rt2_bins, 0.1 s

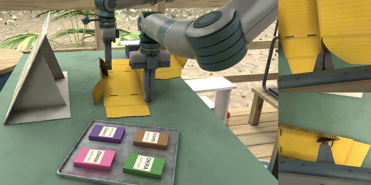R 709 -5 50, 0 -1 -100, 35 -94 1, 0. L 521 192 15, 1 0 -100, -93 -36 -1, 2. Base. Camera 440 1044 434, 12 -90 -42, -99 -14 1

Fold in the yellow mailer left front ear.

0 131 131 128 128 128 128 255 128 128 128 128 128 128 255 128 128 128
